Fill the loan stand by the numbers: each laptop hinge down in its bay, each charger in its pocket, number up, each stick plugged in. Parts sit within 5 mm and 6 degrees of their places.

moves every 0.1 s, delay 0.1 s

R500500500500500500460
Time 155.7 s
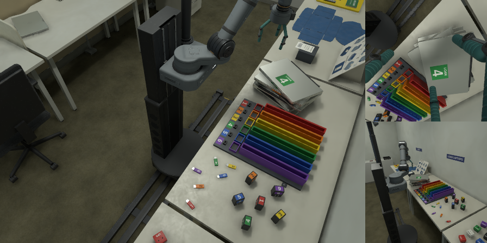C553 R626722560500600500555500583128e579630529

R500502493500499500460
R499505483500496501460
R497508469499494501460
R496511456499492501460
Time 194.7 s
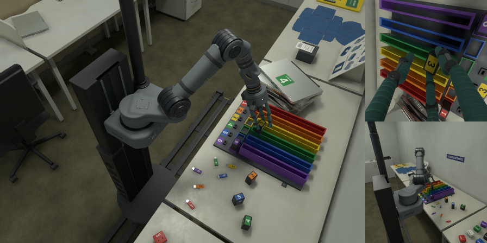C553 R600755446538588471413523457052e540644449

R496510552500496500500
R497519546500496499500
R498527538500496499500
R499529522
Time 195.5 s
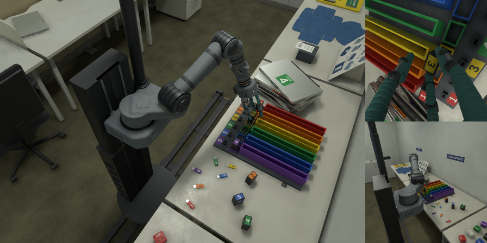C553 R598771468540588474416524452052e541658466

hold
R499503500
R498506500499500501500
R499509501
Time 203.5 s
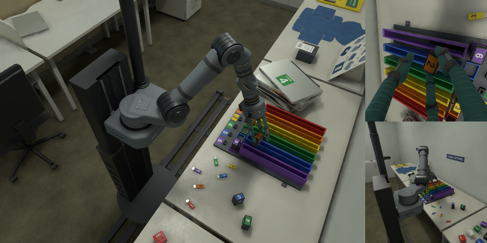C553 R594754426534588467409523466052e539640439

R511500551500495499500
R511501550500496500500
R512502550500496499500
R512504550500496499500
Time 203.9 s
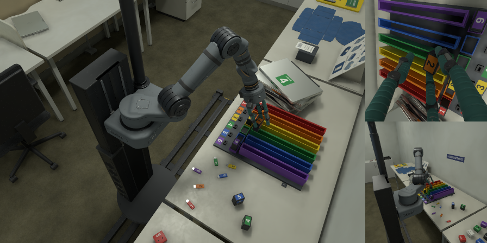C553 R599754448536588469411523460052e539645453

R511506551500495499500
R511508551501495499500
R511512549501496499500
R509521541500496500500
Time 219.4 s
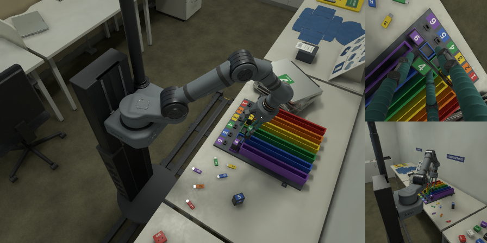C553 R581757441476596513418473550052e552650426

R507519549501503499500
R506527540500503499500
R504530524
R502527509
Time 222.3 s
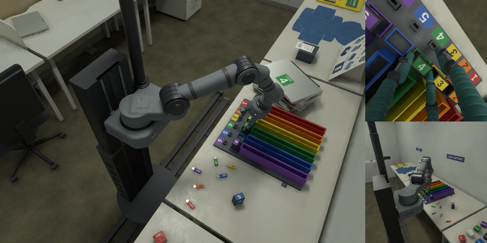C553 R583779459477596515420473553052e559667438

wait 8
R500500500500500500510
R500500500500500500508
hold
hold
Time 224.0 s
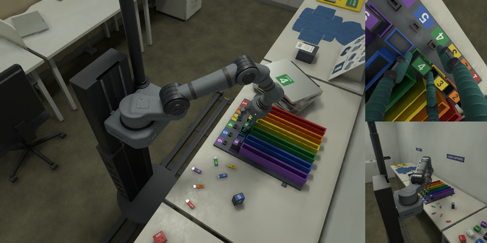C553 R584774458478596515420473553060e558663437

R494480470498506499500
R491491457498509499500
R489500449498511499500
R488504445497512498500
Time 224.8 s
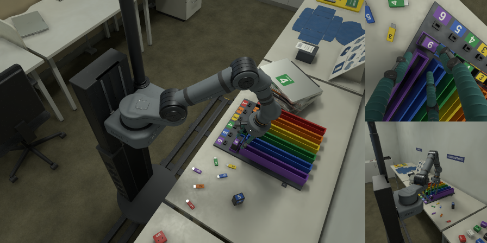C553 R575770420486598514437480575060e551649409

R488503446497512498500
R488503446496512498500
R487503446496511499500
R487503446497511499500
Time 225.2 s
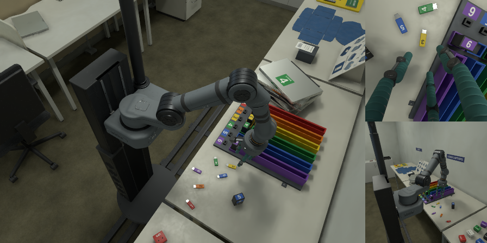C553 R570772396492599512451486586060e546648393

R488503446497511498500
R487504445497512498500
R487504449497511498500
R491503459497509499500
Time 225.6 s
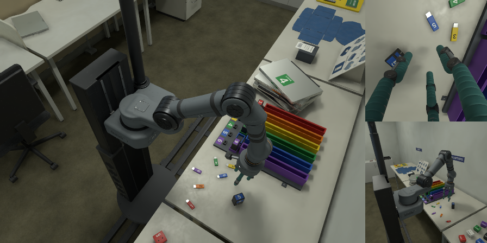C553 R564773373497600509467490594060e540648377

R494501473498506499500
R497500486
R499500496499501500500
hold
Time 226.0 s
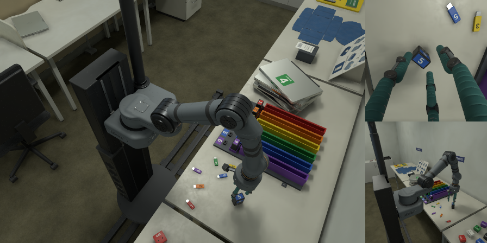C553 R562774362498600507474492596060e538649372

hold
R501509501499496500507
R502518501499493500500
R502522501500495501500
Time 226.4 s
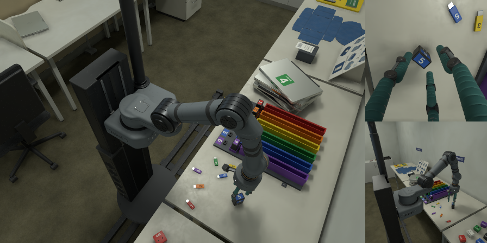C553 R562778363498600506469493595064e540652372

R501520501500498500500
R500512501
R499504500
R499500500500500500500
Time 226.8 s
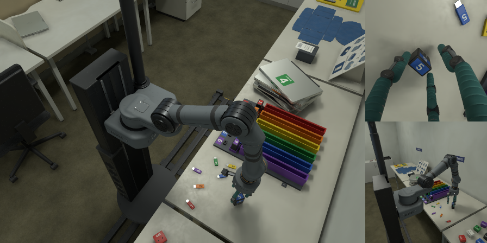C553 R562784363498600506467493594067e543656371

R500500500
hold
R500500500500500500460
R500500500500500500460
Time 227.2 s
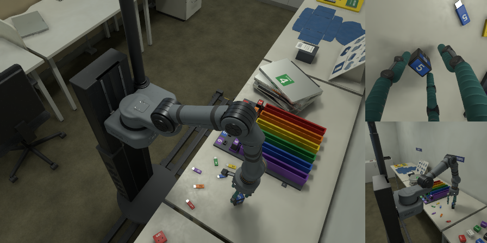C553 R562784363497600506467493594067e543656371

R500500500500500500460
R500500500500500500460
R500500500500500500460
R500500500500500500460
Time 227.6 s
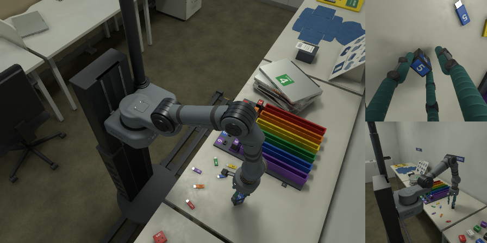C553 R562784363497600506467493594053e543656371

R500500500500500500460
hold
hold
hold
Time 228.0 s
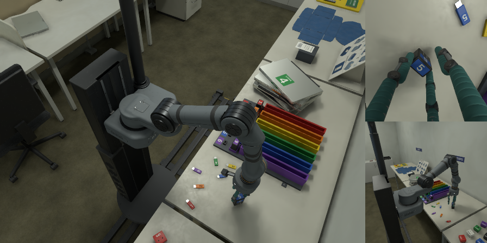C553 R562784363497600506467493594052e543656371

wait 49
R500498500
R500487501
R501474504500499500500
R502463515500496500500
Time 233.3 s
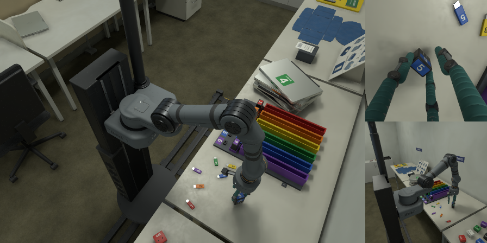C553 R562776364498600506466493594052e541651372

R503459527500492500500
R505462537500490501500
R506468543500489501500
R507475548500488501500
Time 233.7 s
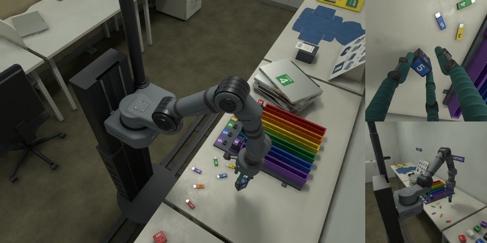C553 R564762378497600505454494589052e536639386

R507480551500487500500
R507487553501487500500
R507493554501488500500
R507498554500488501500
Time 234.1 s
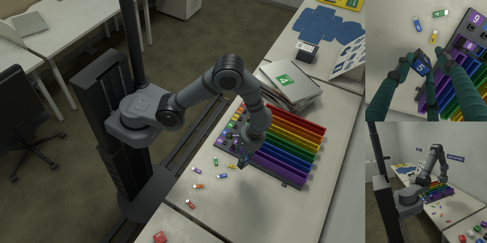C553 R568755401496600505438494578052e536634403

R508500554500488500500
R508503555501489500500
R508505555501489500500
R508508553500488499500
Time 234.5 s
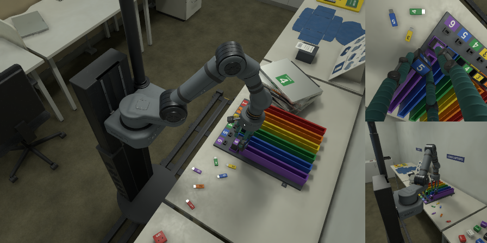C553 R571757425494600504426493566052e539636419

R507512551500488499500
R506521545501490500500
R505529535501493500500
R503531519501496499500
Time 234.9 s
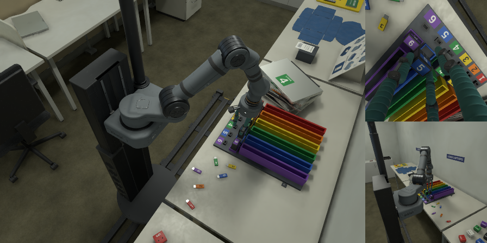C553 R573766444493600503416493554052e546643434

R502526506
R500515500
R500504499500500500500
hold
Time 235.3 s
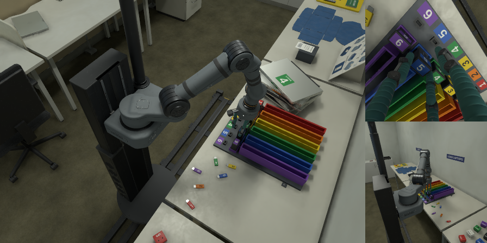C553 R574773446494600503416493553052e549648436

hold
hold
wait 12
R500503500
R501508499501500499500
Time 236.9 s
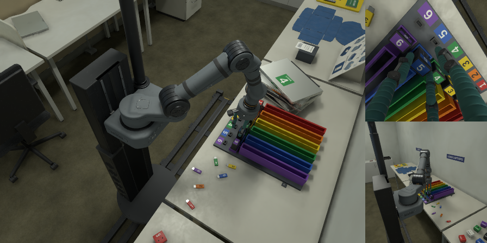C553 R574773446494600503416493553052e549649436

R501515499
R500519500
R500514500
hold
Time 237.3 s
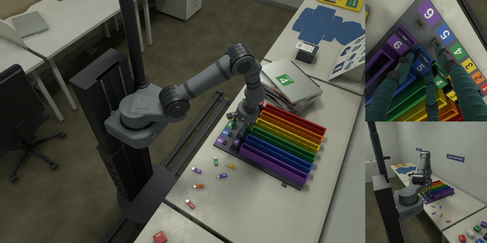C553 R574780446495600504416493553052e552653436

hold
hold
hold
hold
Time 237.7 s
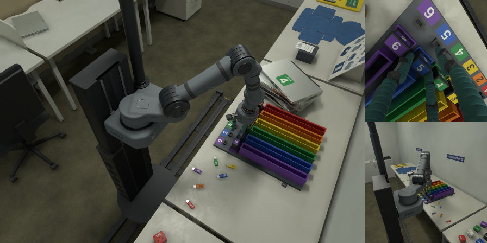C553 R574780445495600504416494553052e552653436

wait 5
R500500500500500500510
R500500500500500500508
hold
hold
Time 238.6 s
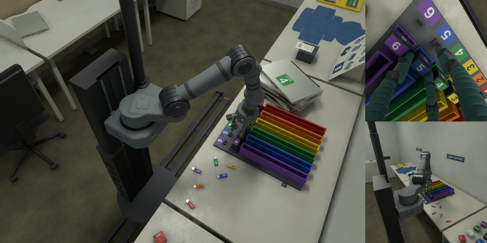C553 R574780445495600504416494553060e552653436

hold
hold
R500489500
R500477500
R500465500e485474499
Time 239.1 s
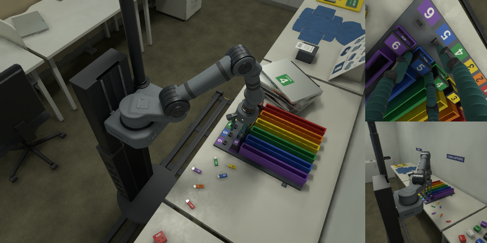C553 R574777446495600504416494553060e550650435

R500457500
R500453501
R499454500
R499463499
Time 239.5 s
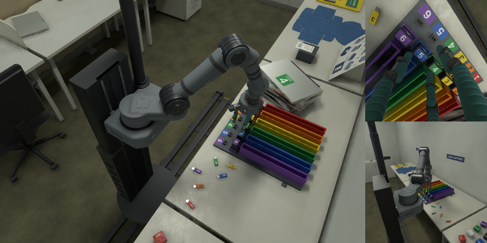C553 R574758446496600504416494553060e540637433

R500475500
R501488500
hold
R500500500
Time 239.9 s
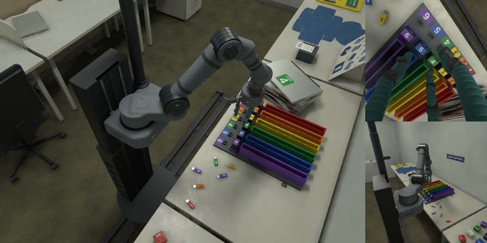C553 R574749445495600504416494553060e537634432

hold
hold
R500505500e500506501
R500514500e500514501
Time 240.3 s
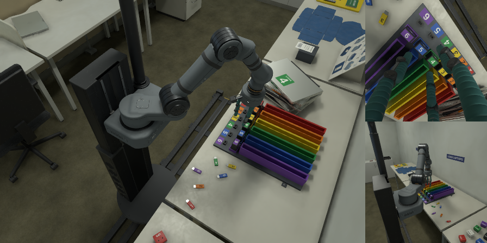C553 R574749445495600504416494553060e537635433

R500521500e501520501
R500524500e502522500
R500525500e502522500
R500522500e501521500
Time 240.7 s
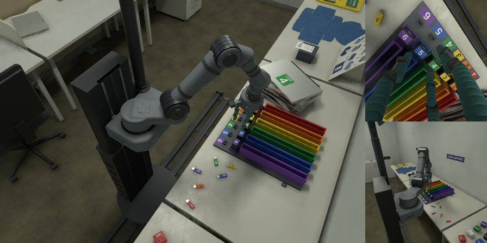C553 R574760445495600504416494553060e538644433

R500515500e497518500
Re496511499
hold
hold
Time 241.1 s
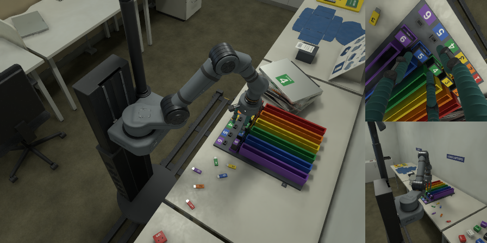C553 R574763446495600504416494553060e536649433

hold
hold
R496503494501501502474
R490505486502502503500
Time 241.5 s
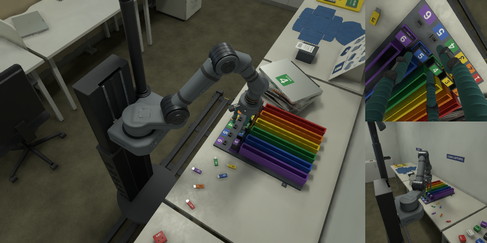C553 R574764445494600504416493553059e537649432

R482508472504503505500
R475510461506503507500
R471511454508504509500
R471511454508504509500
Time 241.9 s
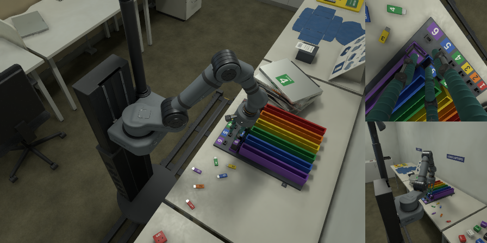C553 R563768429485598513420480556034e538650418

R471511454508504509500
R470511455508505509500
R470510454508505509500
R470510454508504509500
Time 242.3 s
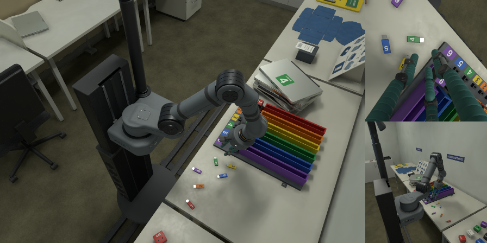C553 R551773410473593527428463558034e540654397

R470511454507504509500
R470511455507504509500
R471510455507504509500
R470510454507505509500
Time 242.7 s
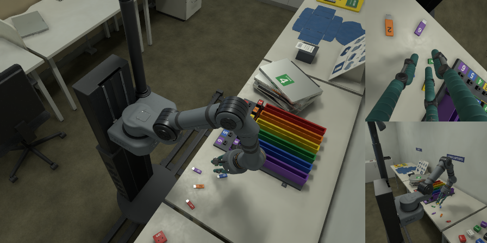C553 R537777390464584539437447557034e539663374

R470511454507505509500
R470511454508504509500
R471510454507504509500
R471510454507504509500
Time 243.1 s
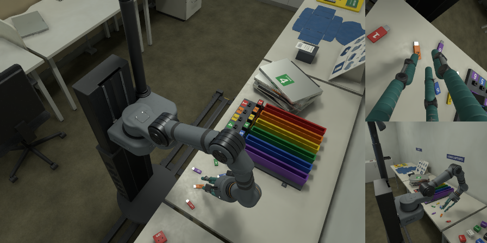C553 R523782367455572553451430553034e533677352

R471510455507504508500
R472510457506504508500
R478508466505503507500
R485506477503502505500
